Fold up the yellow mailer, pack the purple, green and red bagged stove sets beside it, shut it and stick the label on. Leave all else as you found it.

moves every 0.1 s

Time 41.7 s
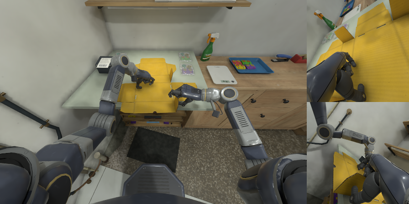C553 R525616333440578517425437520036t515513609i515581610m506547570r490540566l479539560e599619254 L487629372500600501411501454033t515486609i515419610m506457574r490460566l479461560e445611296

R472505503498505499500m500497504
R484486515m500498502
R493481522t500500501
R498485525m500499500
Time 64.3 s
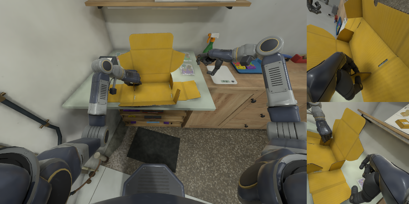C553 R564589364466593515434465567033t515514609i515580611m506543574r490541566l479539559e610590278 L471621367494591542401500486000t516465606i520451607m507454559r490457556l478459551e437619287

R508501501498505501500
hold
hold
hold
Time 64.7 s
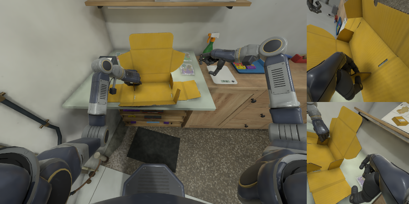C553 R565589364466593515436465568033t515514609i515580611m506543574r490541566l479539559e611591276 L471621366494591542401500486000t516465606i520451607m507454559r490457556l478459551e437619287

hold
R499527506502492493500
R499552509503483486500
R498563510503480484500e489507510
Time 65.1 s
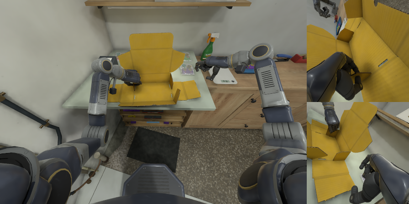C553 R565603366476596513422473556033t515514609i515580611m506543574r490541566l479539559e608593278 L471621366494591542401500486000t516465606i520451607m507454559r490457556l478459551e437619287

R497561509504480484500e490505509
R495555505505481485500e490508506
R491548500505482488500e491510503
R489533499504488493500
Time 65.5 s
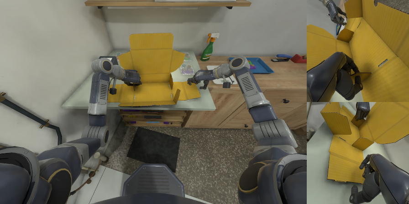C553 R564626366491598516406486530033t515514609i515580611m506543574r490541566l479539559e604596281 L471621366494591542401500486000t516465606i520451607m507454559r490457556l478459551e437620287

R488519500
R486508501500499499500
R484502501
R487497501
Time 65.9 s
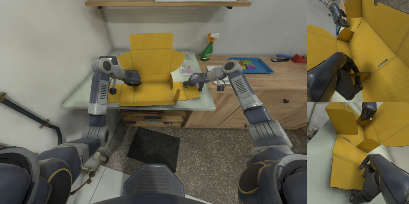C553 R558628366492598517405488528033t515514609i515580611m506543574r490541566l479539559e602598281 L471621366494591542401500486000t516465606i520451607m507454559r490457556l478459551e437620287

R491492501
R494485502
R493480502
R491476501
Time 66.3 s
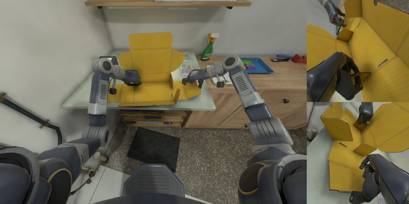C553 R556621366492598517405487528033t515514609i515580611m506543574r490541566l479539559e602597283 L471621366494591542401500486000t516465606i520451607m507454559r490457556l478459551e437620287

R489474501e503487506
R486472501499500501500e502485508
R483471501499500502500e500486510
R480472501499500504500
